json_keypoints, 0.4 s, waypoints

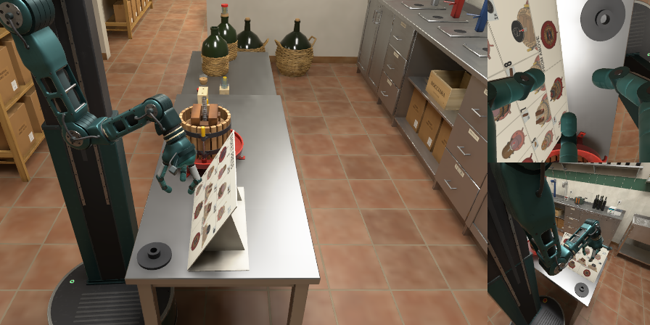R 210 356 260, -2 -4 -100, -60 -80 4, 55, tips 0 -36 152, 31 18 152, -31 18 152. Base. Camera 1150 449 982, -82 8 -57, 8 100 2
{"arm": {"points": [212.5, 360.6, 379.5, 232.8, 386.1, 258.1, 187.8, 326.2, 261.2], "thumb": [0.0, -36.1, 152.4], "index": [30.7, 17.7, 152.3], "middle": [-31.1, 17.9, 152.5]}, "base": [0.0, 0.0, 0.000]}

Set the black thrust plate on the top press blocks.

{"arm": {"points": [209.1, 361.3, 380.4, 230.0, 386.9, 259.1, 184.7, 326.7, 262.0], "thumb": [0.0, -35.9, 152.0], "index": [30.1, 17.6, 151.9], "middle": [-31.2, 18.2, 152.5]}, "base": [18.4, -0.2, -0.018]}
